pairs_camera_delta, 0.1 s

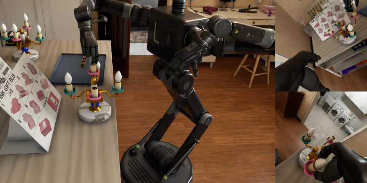R -219 -158 1285, -5 87 50, 38 48 -79, 36, tips 15 21 125, 24 72 125, 6 72 125, -10 40 66, -21 39 59. L 172 -65 1018, -6 85 52, 97 -7 22, 96, tips 15 12 123, 21 -106 124, 4 -106 125, -13 -107 122, -28 -104 102. Base. Camera 1652, 5 -85 -52

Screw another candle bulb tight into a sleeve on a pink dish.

R: position x=+0 y=+1 z=+0 rotation rx=+1.3 ry=-25.4 rz=-14.4 grip=+1 thumb thumb_x=+0 thumb_y=+0 thumb_z=+0 index index_x=+0 index_y=+0 index_z=+0 middle middle_x=+0 middle_y=+0 middle_z=+0 ring ring_x=+0 ring_y=+0 ring_z=+0 little little_x=+1 little_y=+0 little_z=-1 | L: position x=+0 y=+0 z=+0 | base forward=+0 left=+0 turn_left=+0.0
